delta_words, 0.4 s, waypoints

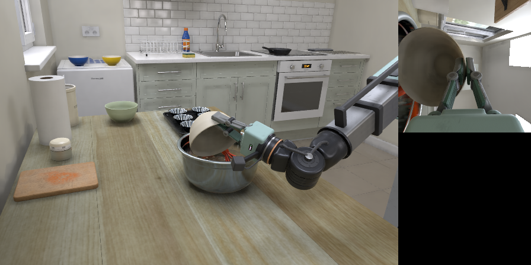R 53 228 703, -77 -26 58, 6 -93 -35, 5. Camera 428, 1 35 94, 100 -2 0

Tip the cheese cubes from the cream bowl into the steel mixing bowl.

R left 23 up 30 away 28 tipnear 10 cw 4 tipright 4 close 5
